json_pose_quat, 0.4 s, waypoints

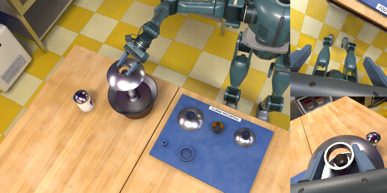R 528 -624 361, 73 -46 -50, -53 -85 0, 56. L 347 61 248, 0 0 -100, 0 -100 0, 110. Base. Camera 1182 -144 1539, -40 -26 -88, -30 94 -14
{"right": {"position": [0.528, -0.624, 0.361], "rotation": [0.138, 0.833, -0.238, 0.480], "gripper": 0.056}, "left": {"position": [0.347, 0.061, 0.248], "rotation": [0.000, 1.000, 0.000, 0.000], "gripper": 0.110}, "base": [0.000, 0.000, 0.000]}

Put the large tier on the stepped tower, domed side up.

{"right": {"position": [0.529, -0.624, 0.255], "gripper": 0.046}}
